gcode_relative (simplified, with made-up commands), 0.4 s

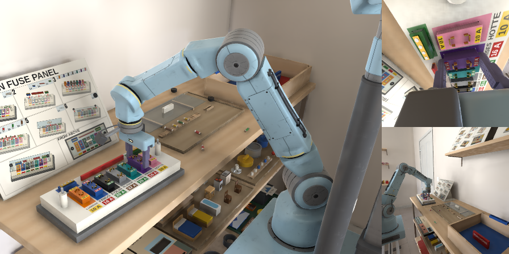R 517 206 71, 0 0 -100, -100 6 0, 55. Base. Camera -159 892 677, 50 -73 -47, -81 -59 5

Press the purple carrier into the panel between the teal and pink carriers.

G91 G1 X0.2 Y-0.8 Z-16.9 A0.6 B0.0 C0.1 S44.9
